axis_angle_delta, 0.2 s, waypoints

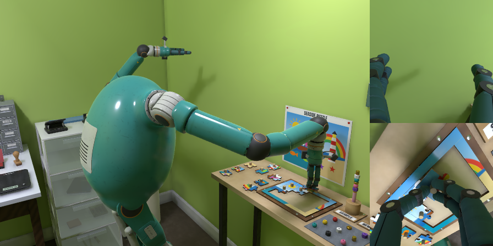R 520 -485 60, -4 0 -100, -66 -75 2, 2, tips 0 -11 145, 12 8 146, -12 9 146. L 451 348 534, 96 -27 -7, -27 -96 2, 126, tips 0 75 145, 12 -74 147, -12 -74 147. Base. Camera -451 -1201 650, 48 83 -28, 86 -50 -3

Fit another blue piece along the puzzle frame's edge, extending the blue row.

right position: -0.2 -0.4 -0.8; rotation: 0.03 0.05 -1.00 4.7; gripper: 0.1; thumb: 0.0 0.1 -0.1; index: 0.0 -0.1 0.0; middle: 0.0 -0.1 0.0
left position: 0.0 0.0 0.0
base: 0.0 0.0 0.0
